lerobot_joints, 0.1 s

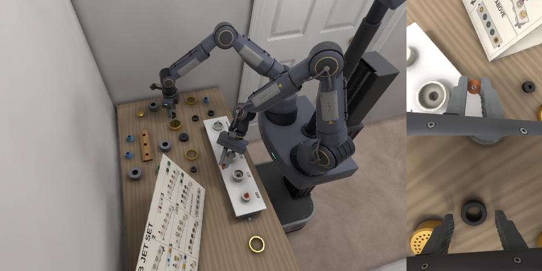R joints 12 51 -1 70 -22 56 28, 578 -334 856, 0 0 -100, -50 -87 0, 54. L joints -71 46 -43 116 -40 38 110, 434 95 956, 43 42 -80, 70 -71 0, 17. Torso joints 515. Base. Camera 648 570 1812, -16 -59 -79, -97 25 0
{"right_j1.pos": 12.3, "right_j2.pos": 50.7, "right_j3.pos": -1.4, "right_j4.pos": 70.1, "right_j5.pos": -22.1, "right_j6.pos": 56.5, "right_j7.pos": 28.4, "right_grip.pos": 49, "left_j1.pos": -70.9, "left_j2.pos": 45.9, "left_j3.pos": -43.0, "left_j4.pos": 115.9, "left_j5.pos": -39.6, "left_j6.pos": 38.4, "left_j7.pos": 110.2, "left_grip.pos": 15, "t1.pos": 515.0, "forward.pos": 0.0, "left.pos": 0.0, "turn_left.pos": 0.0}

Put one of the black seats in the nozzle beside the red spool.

{"right_j1.pos": 12.3, "right_j2.pos": 50.7, "right_j3.pos": -1.4, "right_j4.pos": 70.1, "right_j5.pos": -22.1, "right_j6.pos": 56.4, "right_j7.pos": 28.4, "right_grip.pos": 49, "left_j1.pos": -77.1, "left_j2.pos": 41.2, "left_j3.pos": -47.2, "left_j4.pos": 125.4, "left_j5.pos": -42.5, "left_j6.pos": 36.6, "left_j7.pos": 113.9, "left_grip.pos": 0, "t1.pos": 515.0, "forward.pos": -0.2, "left.pos": 0.0, "turn_left.pos": 0.0}
